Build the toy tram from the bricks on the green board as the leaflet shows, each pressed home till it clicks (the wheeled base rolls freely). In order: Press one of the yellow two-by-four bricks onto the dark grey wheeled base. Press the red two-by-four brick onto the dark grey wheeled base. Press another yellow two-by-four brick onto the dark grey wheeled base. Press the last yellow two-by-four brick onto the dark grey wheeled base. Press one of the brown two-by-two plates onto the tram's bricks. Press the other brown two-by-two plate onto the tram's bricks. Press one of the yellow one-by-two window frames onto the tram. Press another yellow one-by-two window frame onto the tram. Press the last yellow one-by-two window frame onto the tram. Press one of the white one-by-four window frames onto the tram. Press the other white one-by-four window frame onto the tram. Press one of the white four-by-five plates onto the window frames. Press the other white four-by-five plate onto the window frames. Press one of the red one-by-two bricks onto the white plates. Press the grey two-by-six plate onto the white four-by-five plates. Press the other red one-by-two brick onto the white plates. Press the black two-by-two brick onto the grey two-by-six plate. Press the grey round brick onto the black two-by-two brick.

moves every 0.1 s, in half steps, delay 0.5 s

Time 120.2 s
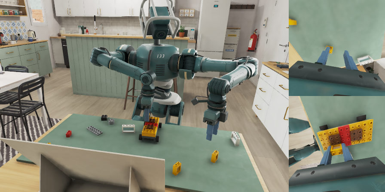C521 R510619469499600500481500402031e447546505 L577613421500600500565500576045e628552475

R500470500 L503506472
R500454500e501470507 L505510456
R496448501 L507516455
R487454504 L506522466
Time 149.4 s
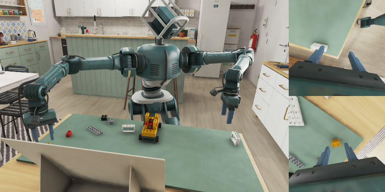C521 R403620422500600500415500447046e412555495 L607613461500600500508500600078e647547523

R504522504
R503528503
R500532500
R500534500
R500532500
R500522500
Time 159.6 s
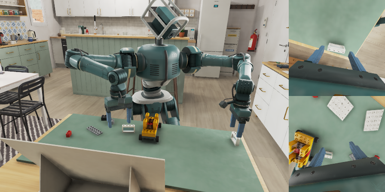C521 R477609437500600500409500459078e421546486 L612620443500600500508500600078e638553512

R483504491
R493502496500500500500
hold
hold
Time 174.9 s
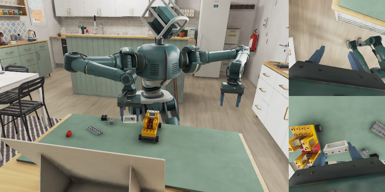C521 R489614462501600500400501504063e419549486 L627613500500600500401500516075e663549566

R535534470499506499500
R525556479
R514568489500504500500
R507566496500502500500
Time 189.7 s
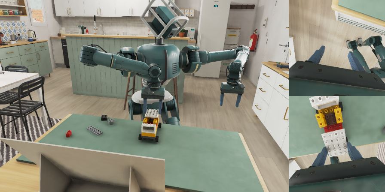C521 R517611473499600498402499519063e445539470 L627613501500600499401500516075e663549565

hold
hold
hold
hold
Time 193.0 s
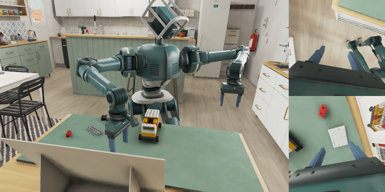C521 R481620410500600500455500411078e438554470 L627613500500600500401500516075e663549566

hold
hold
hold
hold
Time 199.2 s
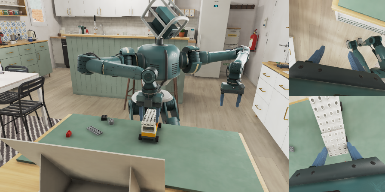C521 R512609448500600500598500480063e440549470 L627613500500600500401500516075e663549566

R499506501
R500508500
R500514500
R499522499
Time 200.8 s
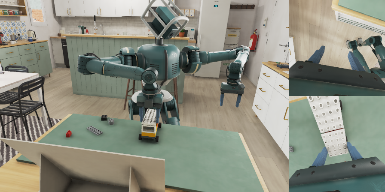C521 R512610447500600499598500481063e441549470 L627613501500600500401500516075e663549566

R500504500
R500498500
R499492501
R500490500
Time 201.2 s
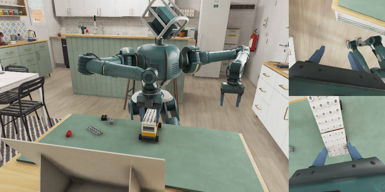C521 R512610448500600499598500480063e441549470 L627613500500600500401500516075e663549566

R500492500
hold
hold
hold
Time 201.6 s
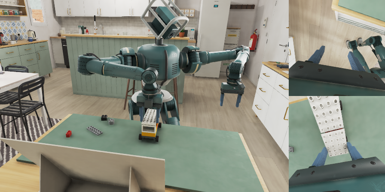C521 R512610448500600500598500480063e441549470 L627613500500600500401500516075e663549566

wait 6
R500502500
R500502500497500500500
R500504500e499494501
R500504500
R501504501
R501504504
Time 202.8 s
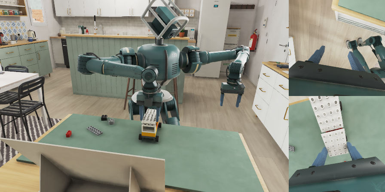C521 R512608448500600500598500480063e441549470 L627613500500600500401500516075e663549566

R501504504
R501506501
R499506501500498500500
R496504501
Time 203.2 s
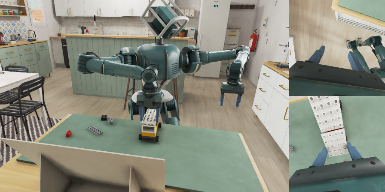C521 R512609448500600499598499480063e441548470 L627613500500600500401500516075e663549566

R499504501
R501504499500502500500
hold
R500506500
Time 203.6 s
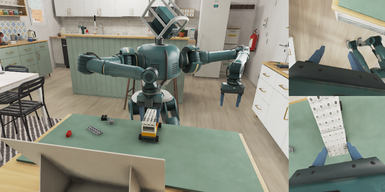C521 R512610448500600499598499480063e441548470 L627613500500600500401500516075e663549566

R499514501
R500522500
R499530499503500500500
R499536501
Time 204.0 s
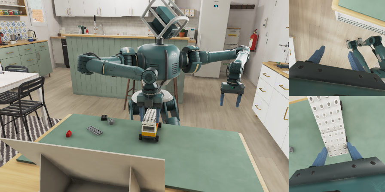C521 R512610448500600499598499481063e441549470 L627613500500600500401500516075e663549566

R499532501
R499530501
R499522501
R499512501
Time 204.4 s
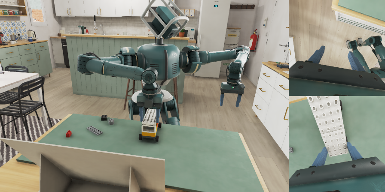C521 R512610448501600498598499481063e440549470 L627613501500600500401500516075e663549566

R499506501
R499502501
hold
hold
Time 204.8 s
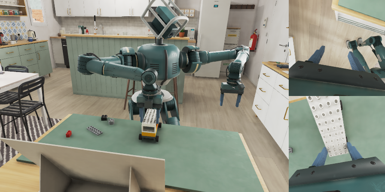C521 R512611448501600498598499481063e441549470 L627613501500600499401500516075e663549566

hold
hold
R499502499501500501512
hold
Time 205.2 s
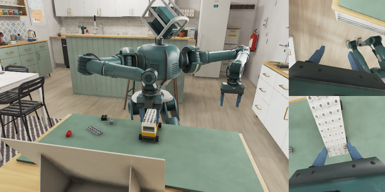C521 R512611448501600499598499481063e440549470 L627613500500600500401500516075e663549566

hold
R501500501500500500500
R501496501
R500488500
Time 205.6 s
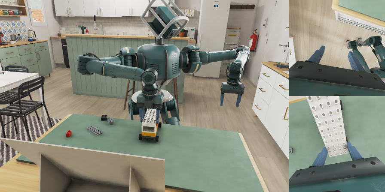C521 R512611448501600499598499481063e440549470 L627613500500600500401500516075e663549566

R500478497
R500470492
R499470479500496500500
R495480460500492500500
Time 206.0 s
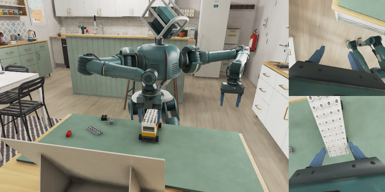C521 R512611448500600499598500481075e441550470 L627613500500600500401500516075e663549566

R494496442500484500460
R493510426500474500460e524502488
R493518415499468501461
R492522405499464501500
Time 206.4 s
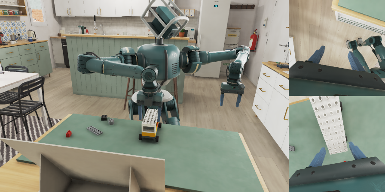C521 R512607448500600499598499481075e441548470 L627613500500600500401500516075e663549566

R489528402499462501500
R489534402499460501500
R492538411499464501500
R493540423499470501500
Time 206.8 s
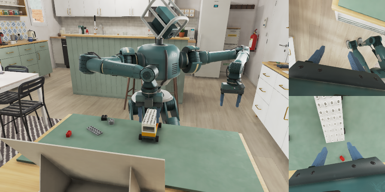C521 R511606436501600500600499493060e443548469 L627613500500600500401500516075e663549566

R496542443499480501500
R497544465499488501500
R499540482
R499530493
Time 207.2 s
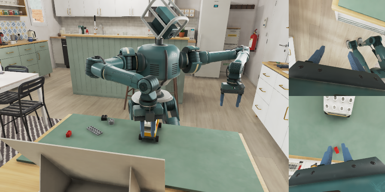C521 R509611416500600500598500520030e453552464 L627613500500600500401500516075e663549566

R500518497499500499500
hold
hold
hold
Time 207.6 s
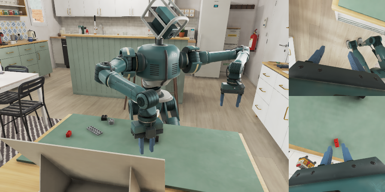C521 R508620403500600501593500536030e462558462 L627613500500600500401500516075e663549566

hold
hold
hold
hold
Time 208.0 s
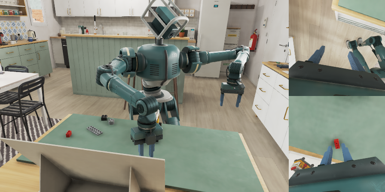C521 R508624402500600500593500537030e463560461 L627613500500600500401500516075e663549566

R500504500500502500500
R500510500500504500500
R501516499500506500500
R501518499500506500500
R501522499
R500526500
R500522500
R500514500
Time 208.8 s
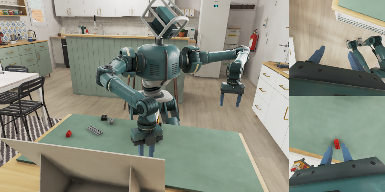C521 R508626402500600500594500535030e463561461 L627613500500600500401500516075e663549566

hold
hold
R500500500500500500470
hold
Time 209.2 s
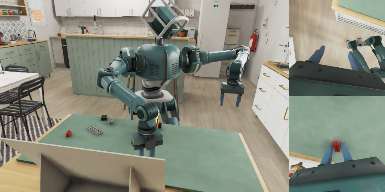C521 R508631402500600500595500533030e464563461 L627613500500600500401500516075e663549566

hold
hold
hold
hold
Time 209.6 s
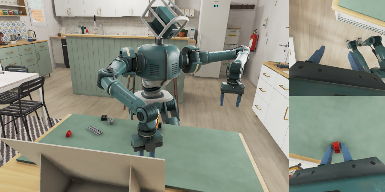C521 R508632402500600500595500533030e464564461 L627613500500600500401500516075e663549566

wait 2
R500492500
R501480501500502500500
R507466513500504500500
R515456527500508500500
R526452547500520500500
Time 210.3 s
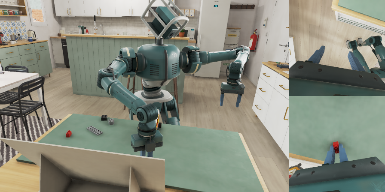C521 R508632402500600500595500533014e464564461 L627613500500600500401500516075e663549566

R537456564501532499500e480462505
R544462577501548499500e483466505
R548464587503560500500
R550464590501566499500
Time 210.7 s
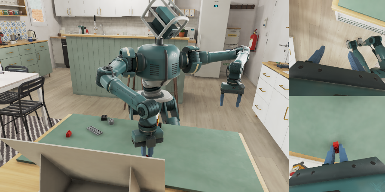C521 R509627404500600500595500531014e463562461 L627613500500600500401500516075e663549566

R550466593501568499500
R552464592501568499500
R552466592503568500500
R552466592503568500500e523466501
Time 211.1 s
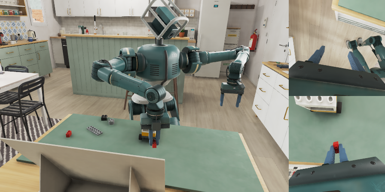C521 R517617418500600499600500503014e458555463 L627613500500600500401500516075e663550566

R552466592501568499500e531464501
R549466592501568499500e532464502
R549466589501566499500
R546468583501556499500
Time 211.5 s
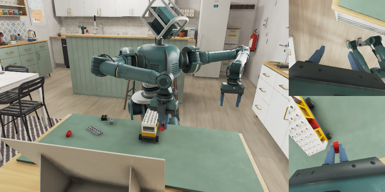C521 R528610438500600499589500455014e458549463 L627613500500600500401500516075e663549566

R542472576501544501500
R537476564501530501500
R530480554500518500500
R520486539501510499500
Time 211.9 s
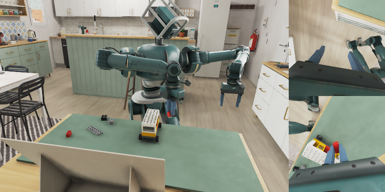C521 R539603457500600500557500418014e464542464 L627613500500600500401500516075e663549566

R514490523
R507496510
hold
hold
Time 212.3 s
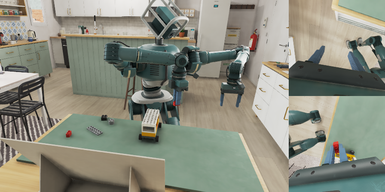C521 R547597473499600500532500405014e473535465 L627613500500600500401500516075e663549566

B500500499
B500500492
B500500479
B500500463
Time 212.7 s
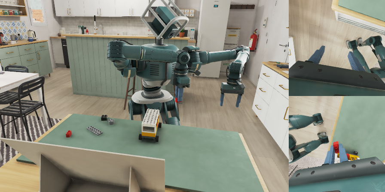C521 R550595477500600500529500404014e476533465 L627613500500600500401500516075e663549566

B500500449
B500500439
B500500432
B500500429
B500501428
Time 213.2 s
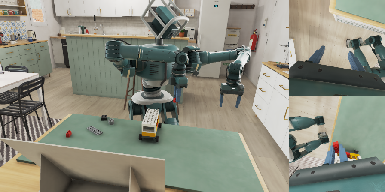C521 R546595476500600500525500403014e474533467 L624613496500600500402500520075e663549562

B500501431
B500500438
B500500448
B500500461
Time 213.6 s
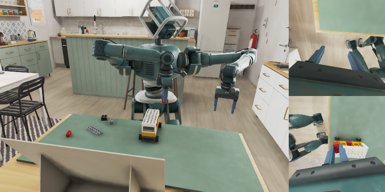C521 R529595474500600500506500400014e457534477 L610613480500600500408500538075e660549538

B500500476
hold
hold
hold
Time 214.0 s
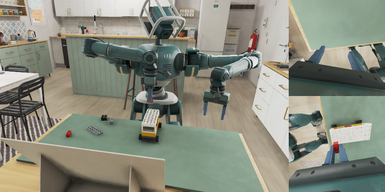C521 R511595476500600500487500401014e441534494 L591613465500600500417500556075e652549512

hold
hold
R502500493
R503500483
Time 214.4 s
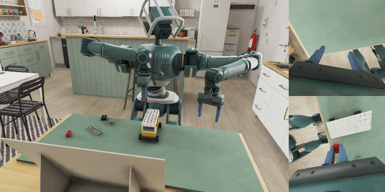C521 R506595477500600500481500402014e435534501 L585613462500600500421500561075e647549502

R505502468
R507502452
R510502435
R512502420
R512504411
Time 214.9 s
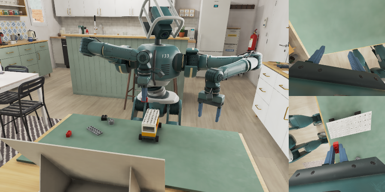C521 R506595477500600500481500402014e436534501 L585613462500600500420500561075e648549502

R513508410497500500500
R512516422
R509524437
R505532459
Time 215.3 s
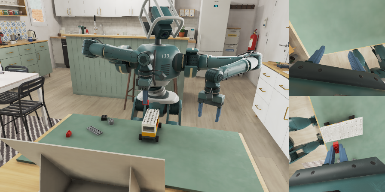C521 R508595467500600501481501402014e440536498 L585613462500600500420500561075e648549502

R502534479
R502530493
R501520499
R501510501
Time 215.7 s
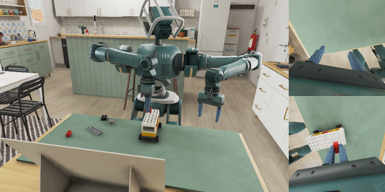C521 R510597449500600501481501402014e450540493 L585613462500600500420500561075e648549502

R500504500
hold
hold
hold
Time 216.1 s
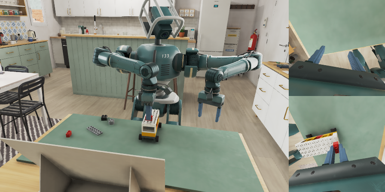C521 R511604443500600500481500402014e454544491 L585613462500600500420500561075e648549502

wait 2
R499502501500500503500
R497506503501500504500
R499508501
R500508500
R501506499500498500500
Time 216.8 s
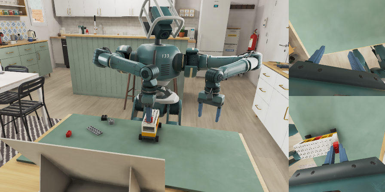C521 R511605443500600500481500402014e454545491 L585613462500600500420500561075e648549502

R503502500500496500500
R500502500500500500500
R499504501500504500500
hold
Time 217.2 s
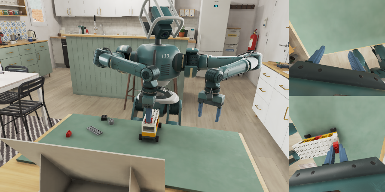C521 R511606443499600501481500402014e454545491 L585613462500600500420500561075e648549502

R500506500500500500500
R500512500500498500500
R500518500
R500516500
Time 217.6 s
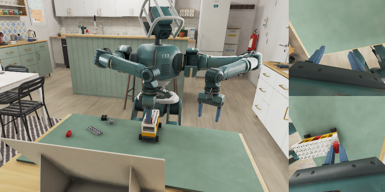C521 R511607443498600501481500402014e455546490 L585613462500600500420500561075e648549502

hold
R500510500
R500506500
R500502500
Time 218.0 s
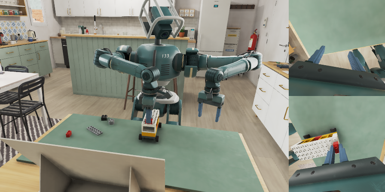C521 R511608443498600500481500402014e454546490 L585613462500600500420500561075e648549502

hold
hold
hold
hold
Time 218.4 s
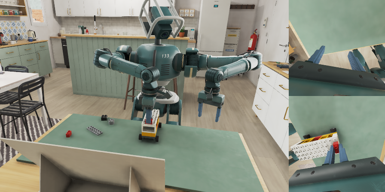C521 R511608443499600500481500402014e454546490 L585613462500600500420500561075e648549502

hold
hold
R500500500500500500512
hold
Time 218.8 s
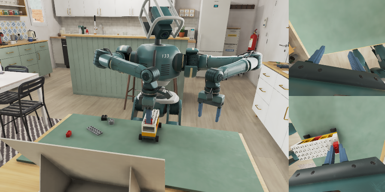C521 R511608443499600501481500402014e454546490 L585613462500600500420500561075e648549502

R500500500
hold
R500496500
R500488500
R499474501
R496464501
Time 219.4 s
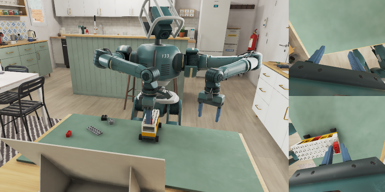C521 R511608443499600501481500402026e454546490 L585613462500600500420500561075e648549502

R484464504
R467474509500502500500
R447490517500508500503e450484517
R427506522500514500500e433488525
